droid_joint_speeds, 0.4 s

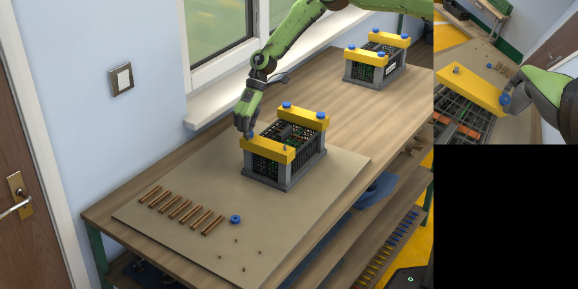R joints -53 94 67 24 92, 368 -625 170, 0 0 -100, 100 4 0, 10, tips 3 29 123, 19 63 126, 6 45 70, -10 42 61. Torso joints 866. Base. Camera 1449 208 1037, -62 -56 -55, -64 77 -6

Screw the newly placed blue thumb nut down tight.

[0.00, 0.00, 0.00, 0.00, 0.00, 0.80, 0.000, -0.044, 0.009, -0.007, 0.046, 0.009, 0.000, 0.000, 0.000, 0.000, 0.000, 0.000, 0.000, 0.000, 0.000, 0.000]
